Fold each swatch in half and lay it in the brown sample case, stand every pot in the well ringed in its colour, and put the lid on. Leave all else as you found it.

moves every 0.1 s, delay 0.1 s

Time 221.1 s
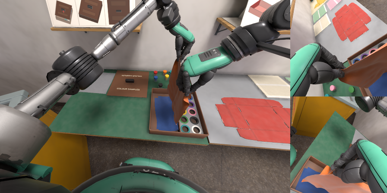C551 R533562303499600500400499508000t513542624i523547625m504551627r487548622l473549609e621528253 L538560352500600500400500509000t514455625i523449626m504451627r487453622l472451609e452543310 E508546

hold
hold
hold
hold
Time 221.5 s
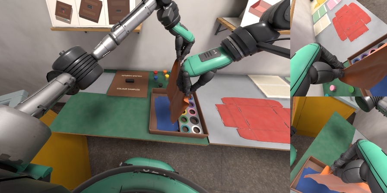C551 R533562303500600500400500509000t513542624i523547625m504551627r487548622l473549609e621528252 L538560352500600500400500509000t514455625i523449626m504451627r487453622l472451609e452543310 E508546

hold
hold
hold
hold
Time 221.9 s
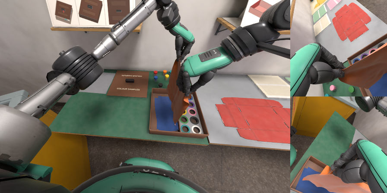C551 R533562303500600500400500509000t513542624i523547625m504551627r487548622l473549609e621528252 L538560352500600500400500508000t514455625i523449626m504451627r487453622l472451609e452543310 E508546

hold
hold
hold
hold
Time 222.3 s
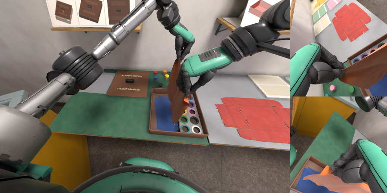C551 R533562303500600500400500509000t513542624i523547625m504551627r487548622l473549609e621528252 L538560352500600500400500508000t514455625i523449626m504451627r487453622l472451609e452543310 E508546

hold
hold
R503503500 L503503500
R506507500 L506506500
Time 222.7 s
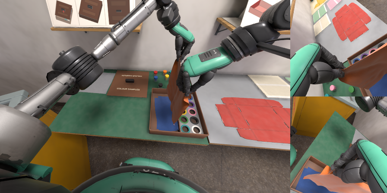C551 R533563303500600500400500508000t513542624i523547625m504551627r487548622l473549609e621528252 L538560352500600500400500508000t514455625i523449626m504451627r487453622l472451609e452543310 E508546

R508511500 L509509499
R508512500 L509510499
R508513500e503501492 L509512499
R507514500 L508513499
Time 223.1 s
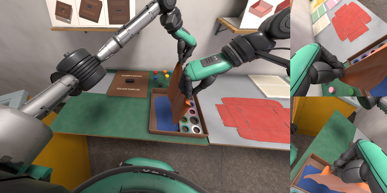C551 R536567303499600500400499509000t513542624i523547625m504551627r487548621l473549609e622530250 L541564352500600500400500508000t514455625i523449626m504451627r487453622l472451609e454545310 E508546

R506516500 L506514499
R506518499 L505516499
R505518500 L503516500
R503519500 L501518500
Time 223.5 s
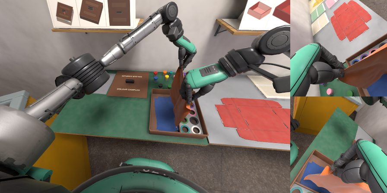C551 R539575304499600500400499509000t513542624i523547625m504551627r487547621l473549609e623532248 L544571352500600500400500509000t514455625i523449626m504451627r487453622l472451609e456547309 E508546

R500522500 L498520500
R498522500 L497520500
R497522500 L494518500
R496520501 L491515500
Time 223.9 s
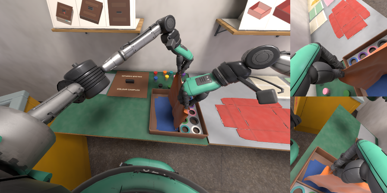C551 R539583304499600500400499508000t513542624i523547625m504551627r487547621l473549609e624534247 L543579352500600500400500508000t514455625i523449626m504451627r487453622l472451609e455552309 E508546

R491517501 L486512501
R485514501 L482511501
R480512501e494501516 L479510502
R478511502e492500519 L480510502
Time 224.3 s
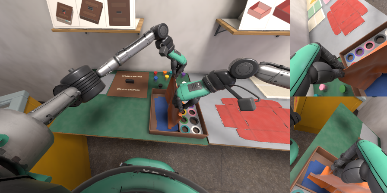C551 R534590304500600500400500508000t513542624i523547625m504551627r487547621l473549609e622537250 L537584352500600500400500509000t514455625i523449626m504451627r487453622l472451609e450556308 E508546

R479511502 L482511501
R482511502 L484510501
R484512500 L486511501
R485511500 L487511501
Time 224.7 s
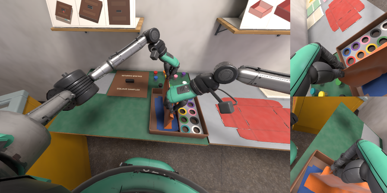C551 R526595305500600500400500508000t513542624i523547625m504551627r487547621l473549609e618537259 L530588353500600500400500509000t514455625i523449626m504451627r487453622l472451609e442560307 E508546

R486511501 L488511501
R487511502 L488511501
R488510501 L489510501
R490510500 L491509500
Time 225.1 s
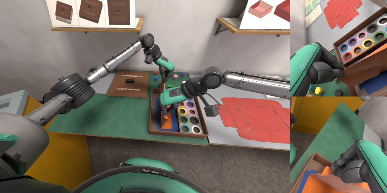C551 R521599305500600500400500508000t513542624i523547625m504551627r487547621l473549609e616539262 L525592354500600500400500508000t514455625i523449626m504451627r487453622l472451609e440562306 E508546

R491509500 L493508500
R493507500 L493507500500500501500e493500500
R496504500
L498501500
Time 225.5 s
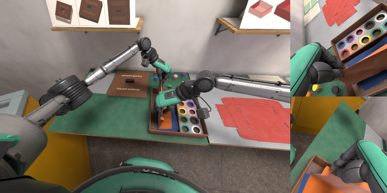C551 R517603305500600500400500508000t513542624i523547625m504551627r487547621l473549609e614541265 L522596354499600500400499509000t514455625i523449626m504451627r487453622l472451609e437563305 E508546

hold
R500499500
hold
L500500500
hold
R499501500 L499501500
R496504500 L496504500501500500500
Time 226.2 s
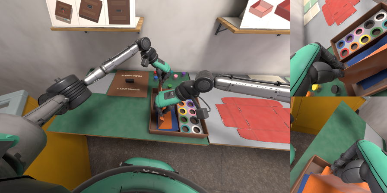C551 R517603305500600500400500508000t513542624i523547625m504551627r487547621l473549609e614541266 L522596354500600500400500509000t514455625i523449626m504451627r487453622l472451609e436563305 E508546

R494506500e494499507 L492507501502500500500
R493508501 L490509502503500499500
R493509501 L491510501503500499500
R493511501 L492512501503500500500
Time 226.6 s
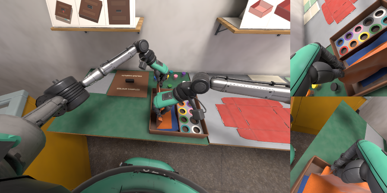C551 R515605306500600500400500508000t513542624i523547625m504551627r487547621l473549609e612541268 L519599354500600503400500509000t514455625i523449626m504451627r487453622l472451609e433565303 E508546

R495512501 L494513501503500500500
R496513501 L496515501504500500500
R499514501 L498516501504500500500
R501515501 L501517501505500500500
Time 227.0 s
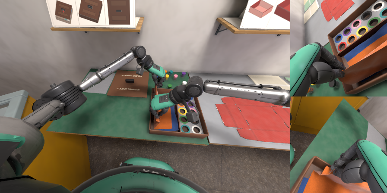C551 R513610306500600500400500508000t513542624i523547625m504551627r487547621l473549609e610543270 L517604355501600507400500509000t514455625i523449626m504451627r487453622l472451609e430567302 E508546

R503516501 L504519501506500499500
R504516501500500500500 L506519501506500499500
R506516501 L508518500505500500500
R507515500 L510516500
